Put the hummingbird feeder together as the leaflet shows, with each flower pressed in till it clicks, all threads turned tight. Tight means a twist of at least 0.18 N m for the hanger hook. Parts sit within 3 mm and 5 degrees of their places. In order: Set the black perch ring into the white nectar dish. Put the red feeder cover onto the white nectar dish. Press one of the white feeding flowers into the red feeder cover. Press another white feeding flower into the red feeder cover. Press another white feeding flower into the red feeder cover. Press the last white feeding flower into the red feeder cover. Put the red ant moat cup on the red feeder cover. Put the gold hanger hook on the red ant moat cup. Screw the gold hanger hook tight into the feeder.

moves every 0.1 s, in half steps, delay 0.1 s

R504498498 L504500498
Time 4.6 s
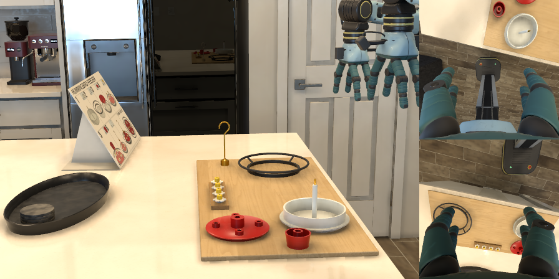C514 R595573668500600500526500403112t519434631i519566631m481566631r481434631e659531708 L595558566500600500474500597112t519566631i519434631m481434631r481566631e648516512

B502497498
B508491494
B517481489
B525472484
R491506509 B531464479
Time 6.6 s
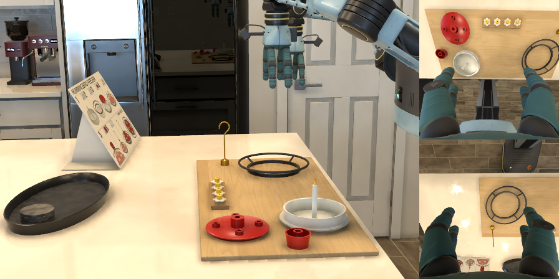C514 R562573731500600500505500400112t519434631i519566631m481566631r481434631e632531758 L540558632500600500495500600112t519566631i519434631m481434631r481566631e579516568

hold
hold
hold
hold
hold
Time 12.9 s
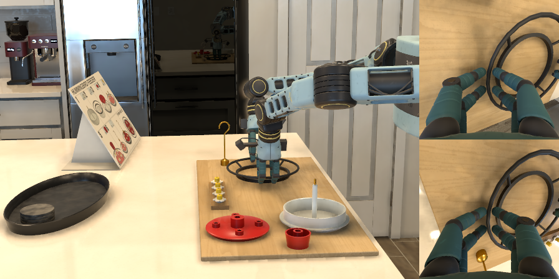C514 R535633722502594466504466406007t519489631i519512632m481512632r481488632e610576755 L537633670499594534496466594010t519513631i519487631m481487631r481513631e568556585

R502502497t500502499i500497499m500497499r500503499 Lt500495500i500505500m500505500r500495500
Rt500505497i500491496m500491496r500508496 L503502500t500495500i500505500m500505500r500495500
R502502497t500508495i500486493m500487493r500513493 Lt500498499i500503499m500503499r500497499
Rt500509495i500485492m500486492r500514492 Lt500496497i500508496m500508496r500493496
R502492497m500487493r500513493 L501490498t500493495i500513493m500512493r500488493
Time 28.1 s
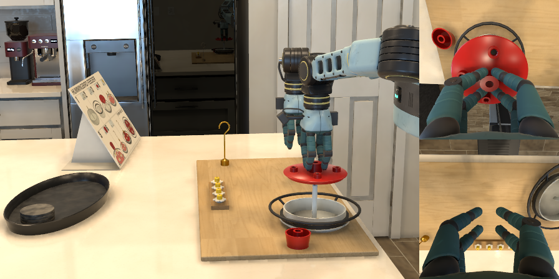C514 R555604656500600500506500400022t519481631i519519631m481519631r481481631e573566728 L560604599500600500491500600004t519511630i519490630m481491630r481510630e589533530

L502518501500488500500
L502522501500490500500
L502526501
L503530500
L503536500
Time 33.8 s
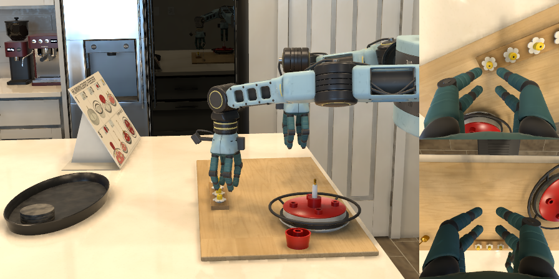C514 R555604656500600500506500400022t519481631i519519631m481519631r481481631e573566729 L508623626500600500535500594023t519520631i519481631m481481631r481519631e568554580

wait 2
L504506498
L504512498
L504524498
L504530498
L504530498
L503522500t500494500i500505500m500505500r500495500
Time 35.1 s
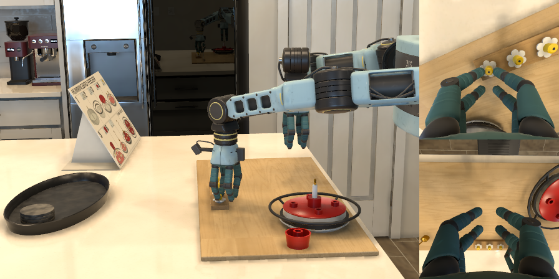C514 R555604656500600500506500400022t519481631i519519631m481519631r481481631e573566729 L508631626500600500535500594012t519513632i519485631m481486631r481514631e568558581

Lt500500499i500499500m500506500r500495500
L504504498m500506500r500495500
Lm500505500r500495500
L504492498t500496499i500505498m500503498r500497498
L505482496t500493497i500511496m500508495r500492495
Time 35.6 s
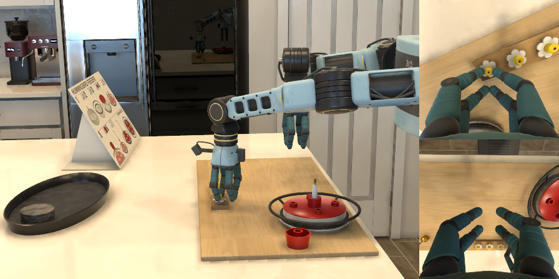C514 R555604656500600500506500400022t519481631i519519631m481519631r481481631e573566729 L508631626500600500535500594012t519513631i519484632m481493632r481508632e568558581

L506466495t500490496i500516494m500513493r500487493
L515452489500502500500r500488494
L539450469500504500500t500495498i500510496m500508496r500493496
L570454447500506500500t500497499i500506498m500504498r500496498e506444396
L592458430500508500500t500496499i500507498m500505498r500495498e517442377
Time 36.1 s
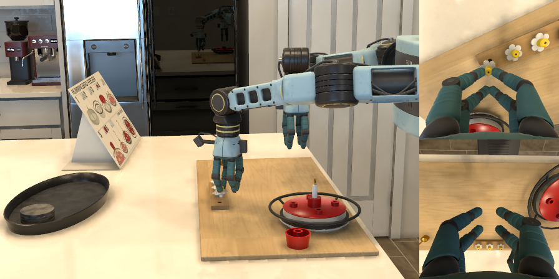C514 R555604656500600499506499400022t519481631i519519631m481519631r481481631e573566729 L510624624500600500536500593008t519511630i519487631m481495630r481506630e568553575

L602458423501508498500t500495498i500508497m500507497r500493497e529442381
L604460424500508497500t500494498i500510496m500508496r500491496e540454386
L604460424500508497500t500493497i500511495m500510495r500490495e547462393
L602460426500510497500t500492497i500513495m500511495r500489495
L604460424500510497500m500511495r500488495
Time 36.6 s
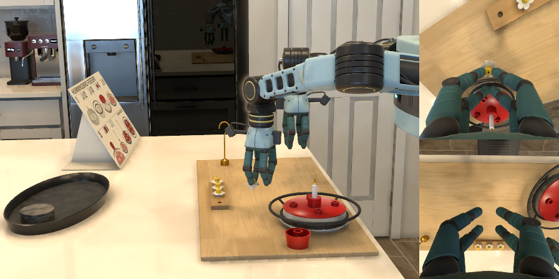C514 R555604656500600500506500400022t519481631i519519631m481519631r481481631e573566729 L531615609499600500541500591008t519511631i519487631m481495630r481507630e575541548

L604460424500508497500m500511494
L602462423500508497500
L602470423498508496500
L600484426498510496500
L582518441
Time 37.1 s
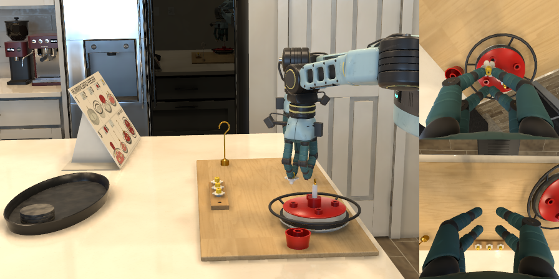C514 R555604656500600500506500400022t519481631i519519631m481519631r481481631e573566729 L553607592498600501547500588007t519511630i519487631m481495630r481506630e591537527

L560552457500506497500e544524463
L535562476
L517552490t500493497i500511495m500510495r500490495
L507530497t500492497i500512495m500512494r500489494
L504512501t500495499i500508497m500507497r500493497
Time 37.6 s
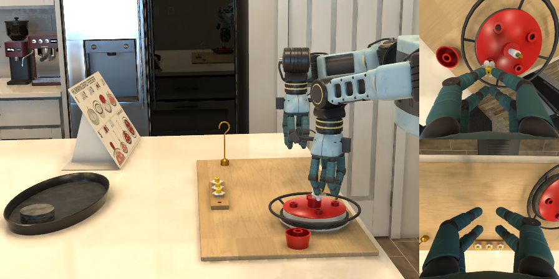C514 R555604656500600500506500400022t519481631i519519631m481519631r481481631e573566728 L565615583500600501551500586007t519511630i519487631m481495630r481506630e600541518

Lt500497499i500505498m500504498r500496498
hold
hold
Lr500496498
hold
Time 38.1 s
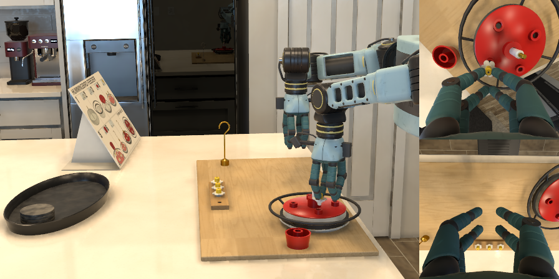C514 R555604656500600500506500400022t519481631i519519631m481519631r481481631e573566728 L565617583500600500551500586008t519511631i519487631m481494630r481507630e600542518

L500500503
L499500504
hold
hold
hold
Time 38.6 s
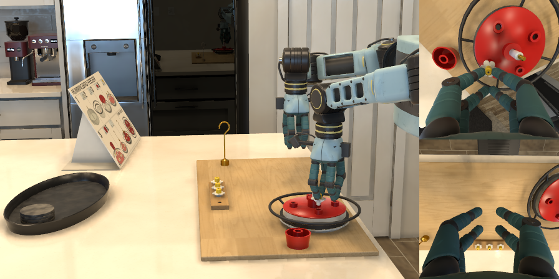C514 R555604656500600500506500400022t519481631i519519631m481519631r481481631e573566728 L564617584500600500551500586008t519511631i519486631m481494630r481507630e600542519

L504502501
L504506501
L503512502
L503514502
L503518502
L503518502
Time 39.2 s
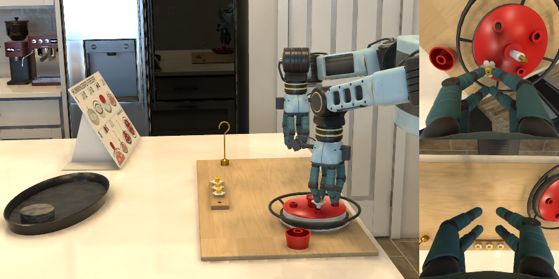C514 R555604656500600500506500400022t519481631i519519631m481519631r481481631e573566728 L565619584500600500551500586008t519511631i519486631m481494630r481507630e599543519

L504520501
L502518501
L503516500
L503518500i500508498m500506498r500494498
Lt500495498i500509497m500507497r500493497
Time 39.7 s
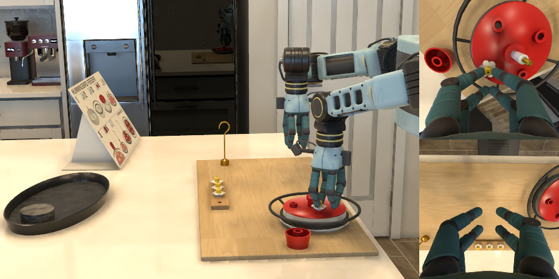C514 R556604656500600500506500400022t519481631i519519631m481519631r481481631e573566728 L565622584499600500551500586009t519511630i519486630m481494630r481507630e598544519

Lt500494498i500511496m500509496r500491496
Lt500493498i500512496m500510495r500490495
Li500514496m500511495r500489495
Lt500492497i500514495m500512494
R498500499t500499500r500499500 Lt500494498i500511497m500509496r500491496
R489504495500504500500 L503512500t500498499i500504499m500503499r500497499
R477508491500512500500 L503508500t500501500i500499500m500499500r500501500
R457516481500522500500 L503504500t500503500i500497500m500497500r500503500
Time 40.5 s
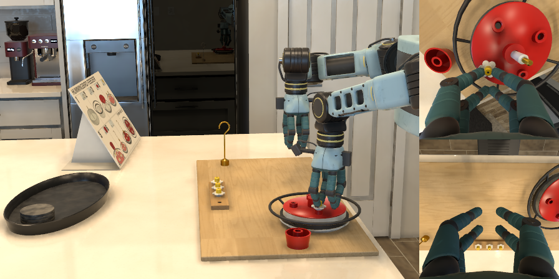C514 R555605656500600500505500400022t519481631i519519631m481519631r481481631e573566728 L565622584499600501551500586009t519511630i519486630m481494630r481506630e599544519

R439522476502532501500 L503498500t500506501i500494501m500495500r500505500
R428528470502538501500 L503488500t500509501i500491501m500489500r500510500
R422530468500542500500 L502476497t500510501i500489501m500489500r500510500
R420532467499544502500 L500458483t500505501i500496501r500508501
R419532469499544502500 L500444463t500500501i500502501
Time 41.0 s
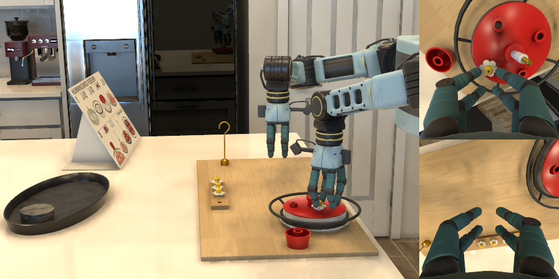C514 R541610650501600500482501402023t519480631i519519631m481519631r481480631e569568720 L565620584500600500551500586025t519519630i519478630m481485631r481515630e599543519

R417532468499544504500 L495446428
R417532468500544503500 L491456400i500504500r500501500
R417532465500544503500 L489466381m500499501
R416530467500544503500 L488470376
R417530468499542504500 L490472377
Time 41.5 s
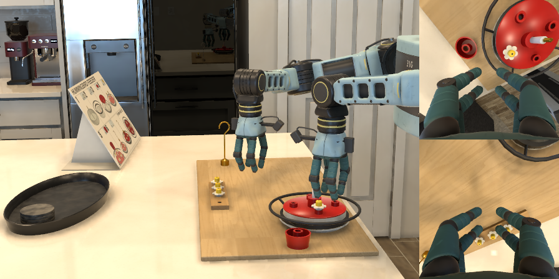C514 R523617643502600500451501413023t519480631i519519631m481519631r481480631e565569706 L563610568500600501551499586023t519519631i519480631m481481631r481519631e614546511

R424528472499540504500 L490472384
R439524478499532504500 L492478408
R458516487499524504500 L494484437
R477508494 L499490467
hold
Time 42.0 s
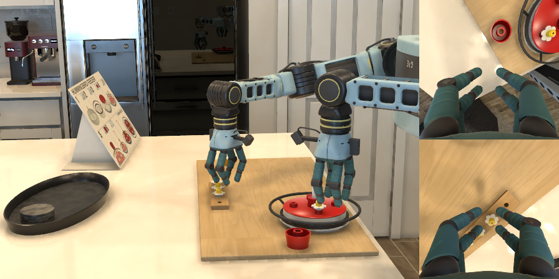C514 R508623637501600500429501429023t519480631i519519631m481519631r481480631e564568689 L561605545500600501551499586023t519519631i519480631m481480631r481519631e628551507

R499498502499502502500
L502498501
R503498502
hold
hold
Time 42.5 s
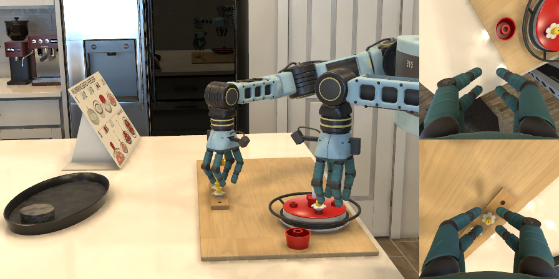C514 R506624636500600500427500431023t519480631i519519631m481519631r481480631e564568687 L560604543500600500551500586023t519519631i519480631m481480631r481519631e628551507

R502506504
R502512504
R504524505
R504530505
R505530504
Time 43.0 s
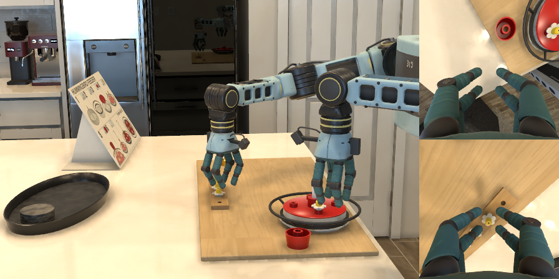C514 R506626637500600500427500431023t519480631i519519631m481519631r481480631e564569687 L560604543500600500551500586023t519519631i519480631m481480631r481519631e628551507

R503522502t500506500i500495500m500495500r500506500
R503514502
Rt500506500r500506500
R502504504t500506500i500495500m500495500r500506500
Rt500506500i500495500m500495500r500506500
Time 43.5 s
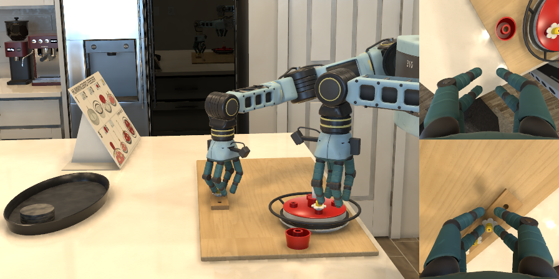C514 R506630637500600500427500431013t519486631i519515631m481515631r481485631e565571687 L560604543500600500551500586023t519519631i519480631m481480631r481519631e628551507

R503502502t500506499m500499500r500501499
R503502502t500506499i500495500m500500499
R503504502t500505500i500495500m500500499r500500499
hold
R502494501i500495500
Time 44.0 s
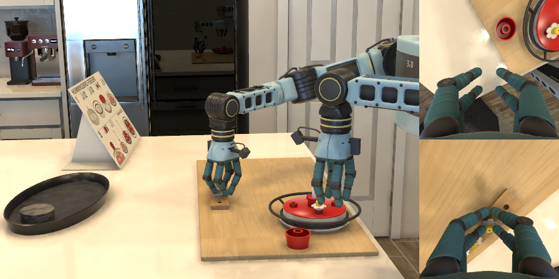C514 R506631637500600500427500431000t519494631i519509631m481515631r481486631e565571687 L560604543500600500551500586023t519519631i519480631m481480631r481519631e628551507

R503482502t500502499i500496498m500495499r500505499
R503464502t500503498i500495497m500495498r500506498
R504450501500502500500t500504498i500494497m500493498r500507498
R518448486500512500500e494474501
R532454469500524500500
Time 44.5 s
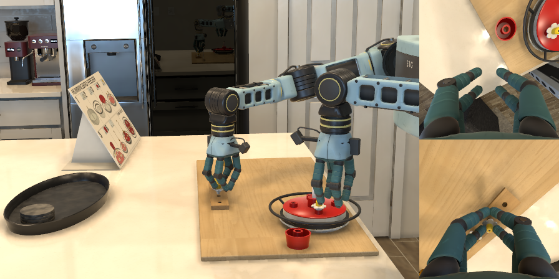C514 R506626637500600500427500432000t519495631i519508631m481514631r481487631e564569688 L560604543500600500551500586023t519519631i519480631m481480631r481519631e628551507

R544470455500536500500
R549482449500542500500
R551490446500544500500i500495498
R554494445498544499500
R553494447498544499500
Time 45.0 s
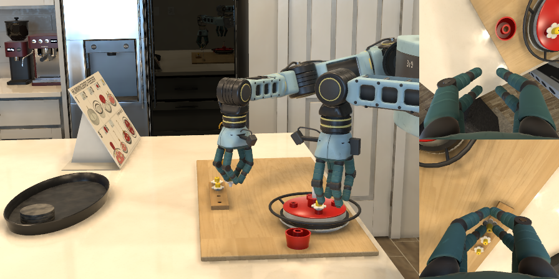C514 R515620627500600500412500452000t519495631i519508631m481513631r481488631e564568686 L560604543500600500551500586023t519519631i519480631m481480631r481519631e628551507

R553494447498544499500
R552494449500544500500t500503498
R551494446500544500500
R552494449500544500500t500502499i500496498
R552494449500544500500t500502499
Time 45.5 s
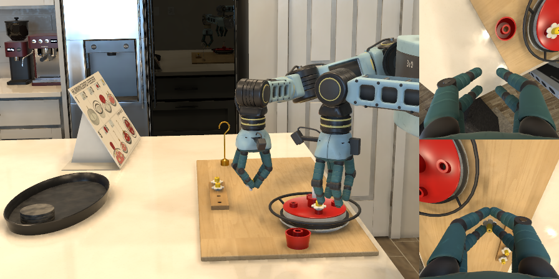C514 R525619615500600500401500484000t519495631i519508631m481513631r481488631e565570680 L560604543500600500551500586023t519519631i519480631m481480631r481519631e628551507

R552494449498544499500
R551494450498544499500
R552494451500544500500
R552494451500544500500e512498462
R548494453499542502500
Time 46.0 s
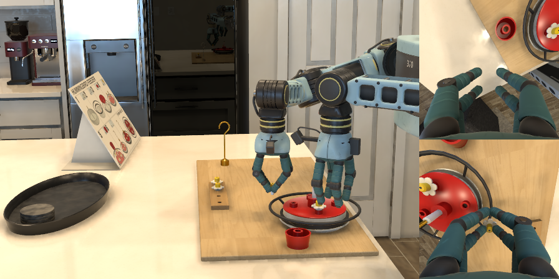C514 R536618603500600500402500518000t519495631i519508631m481513631r481488631e568571673 L560604543500600500551500586023t519519631i519480631m481480631r481519631e628551507

R545494458499540502500
R535496468500530500500
R525496479498520499500t500502499
R513498492498510499500
hold
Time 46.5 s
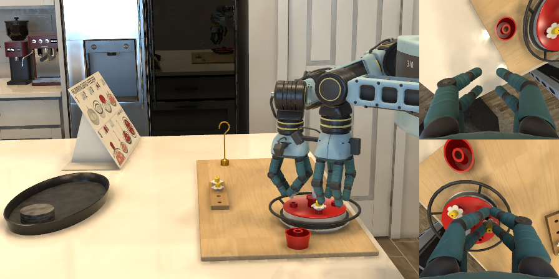C514 R545617594500600500410500543000t519495631i519508631m481513631r481488631e570571666 L560604543500600500551500586023t519519631i519480631m481480631r481519631e628551507

hold
Ri500497498
hold
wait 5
R502502504
R504506505
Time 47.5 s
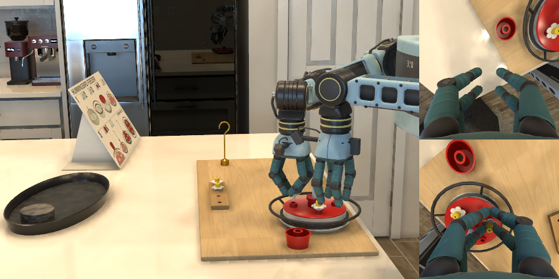C514 R545617594500600500410500545000t519495631i519508630m481514631r481487631e570571666 L560604543500600500551500586023t519519631i519480631m481480631r481519631e628551507

R504512505
R502514504
R503516502
R503518502
R503518502
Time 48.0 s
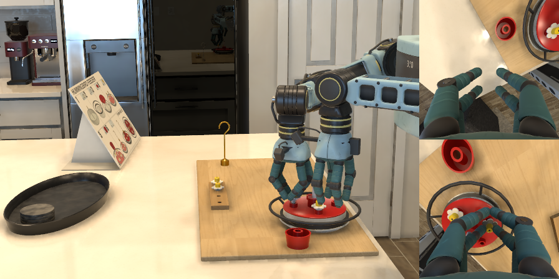C514 R545620594500600500410500545000t519495631i519508630m481514631r481487631e571573666 L560604543500600500551500586023t519519631i519480631m481480631r481519631e628551507

R502518504
R502516504
R502516504
hold
R500516503
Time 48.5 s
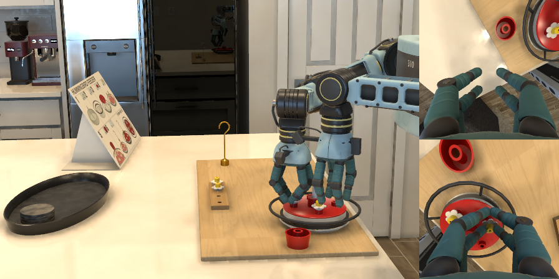C514 R546622594500600500410500544000t519495631i519508630m481514631r481488631e571573666 L561604543500600500551500586023t519519631i519480631m481480631r481519631e628551507

hold
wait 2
R500512503t500500499i500498499m500495499r500504499
R500508503t500493500i500504500m500499500r500499500
R500504503t500486501i500511501m500503501r500494501
R502498504t500485501i500513501m500505501r500493501
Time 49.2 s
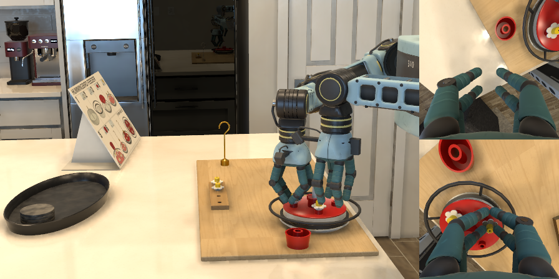C514 R546622594500600501410500544002t519492630i519509630m481514630r481488630e571573666 L561604543500600500551500586023t519519631i519480631m481480631r481519631e628551507

R502486504i500510501m500506501r500492501
R502470504t500496500i500505500m500507501r500492501
R501436506i500501500m500504501r500497501e490466500
R496414512499494502500m500501500e483444507
R475424541500472500500t500501500r500501500e476448530
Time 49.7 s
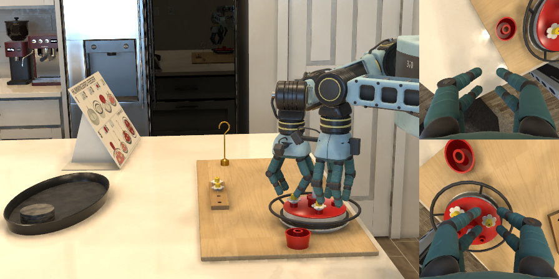C514 R545615594500600500410500544025t519479631i519520631m481521631r481479631e570572667 L560604543500600500551500586023t519519631i519480631m481480631r481519631e628551507

R452456574500448500500i500499500e471464553
R433488600500432500500m500499500e474488575
R426506610500424500500
R425514611500422500500
R428518611502420501500
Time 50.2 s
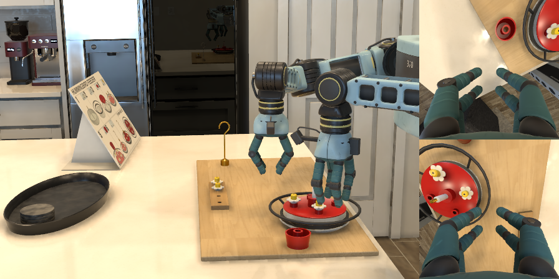C514 R533608612500600499400500503023t519480631i519520631m481520631r481480631e565565679 L560604543500600500551500586023t519519631i519480631m481480631r481519631e628551507

R428518611502420501500
R428518611502420501500
R425518611500422500500
R426520610500422500500
R431534603502428501500
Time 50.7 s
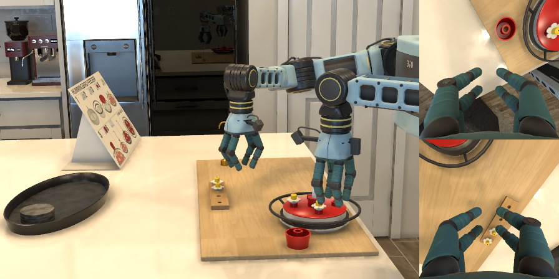C514 R516613636500600499416500446023t519480631i519520631m481520631r481480631e563565695 L560604543500600500551500586023t519519631i519480631m481480631r481519631e628551507

R441548588502438501500
R462554559502458501500
R483548530502478501500
R497532510e501506498
hold
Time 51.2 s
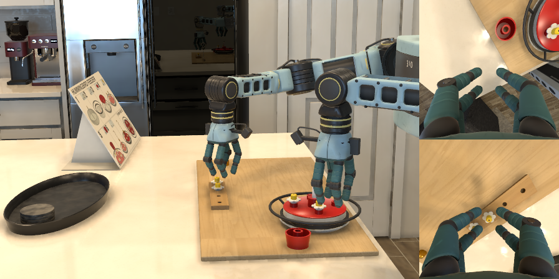C514 R506623650500600500440500420023t519480631i519520631m481519631r481480631e564568700 L560604543500600500551500586023t519519631i519480631m481480631r481519631e628551507

hold
hold
hold
R502506501
R502512501
R502524501
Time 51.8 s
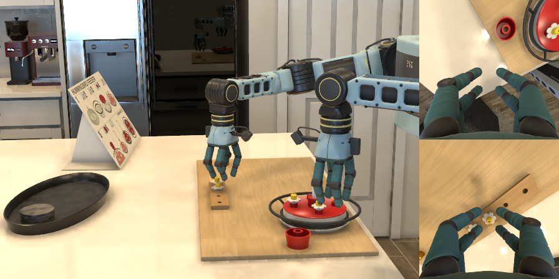C514 R506624650500600500440500420023t519480631i519520631m481519631r481480631e564568701 L560604543500600500551500586023t519519631i519480631m481480631r481519631e628551507

R502530504
R502528504
R502522504t500505500i500495500m500495500r500506500
R503514502
Rt500505500i500495500m500495500
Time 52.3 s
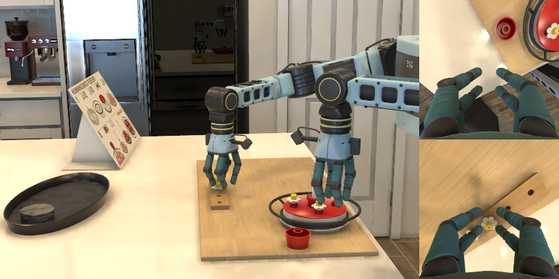C514 R506629650500600500440500420022t519481631i519519631m481519631r481481631e565570700 L560604543500600500551500586023t519519631i519480631m481480631r481519631e628551507

R503502502t500505500i500495500m500495500r500506500
R502502501t500505500i500495500m500495500r500506500
Rt500505500i500495500m500499500r500501500
R502502501t500505500i500495500
R503504502t500505500i500495500
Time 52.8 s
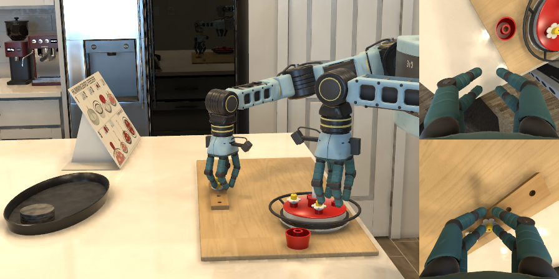C514 R506631650500600500440500420006t519489631i519511631m481514632r481487632e565571699 L560604543500600500551500586023t519519631i519480631m481480631r481519631e628551507

Rt500505500i500495500r500501499
R502494504t500501499i500499499m500497499r500503499
R504484501t500503498i500495497m500492497r500508497
R516476492t500506496i500490495m500487495r500513495
R535470478t500508496i500487494m500485494r500516494
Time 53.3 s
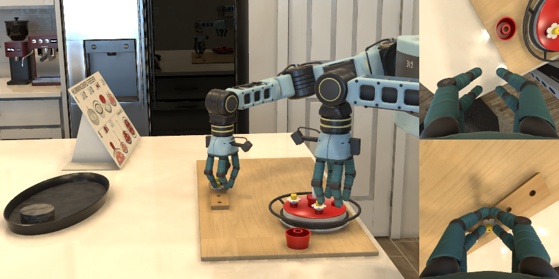C514 R506630650500600500440500420000t519493631i519507631m481514631r481487631e565570700 L560604543500600500551500586023t519519631i519480631m481480631r481519631e628551507

R562468458t500501499i500497499m500495498r500506498
R584464442t500501500
R596464431e498494499
R602462426i500498499
R604462424t500502499
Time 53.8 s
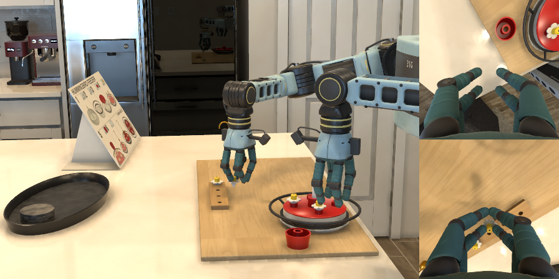C514 R519623640499600500440500420000t519493631i519506630m481513631r481488631e565570702 L560604543500600500551500586023t519519631i519480631m481480631r481519631e628551507

R605462425i500497499
R605462425
R605462423
R605460423
R604460424
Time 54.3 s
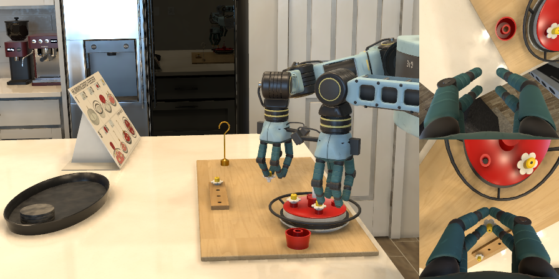C514 R541615623499600500440500420000t519494630i519507631m481513631r481488631e564569696 L560604543500600500551500586023t519519631i519480631m481480631r481519631e628551507

R605460425e499476436
R605462425e501464434
R605470425e505466427
R601484428
R585518440
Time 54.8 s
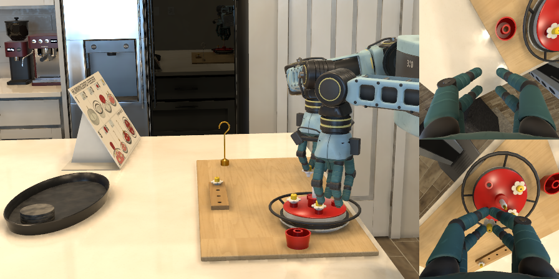C514 R564607606499600501440500420000t519494630i519507631m481513631r481488631e564564681 L560604543500600500551500586023t519519631i519480631m481480631r481519631e628551507

R563552457
R536562477
R516552492
R504528501
hold
